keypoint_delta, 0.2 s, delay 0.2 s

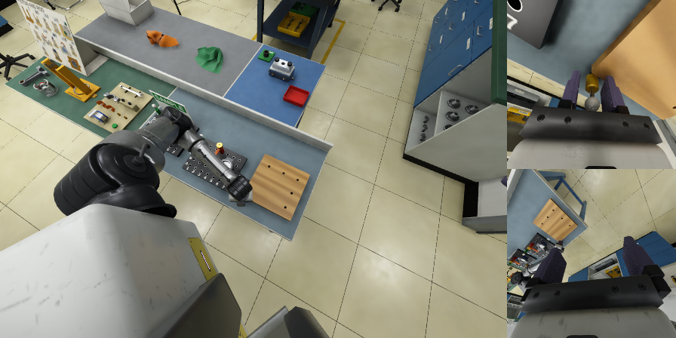R 411 228 35, 0 100 0, 54 0 -84, 94. L -52 776 156, 0 100 0, 100 0 1, 36. Base. Head 57 69. Camera 793, 0 93 36, 100 0 0

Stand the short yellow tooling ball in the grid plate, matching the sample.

R500500500 L500503500464499500536500500 B500500500 E499500
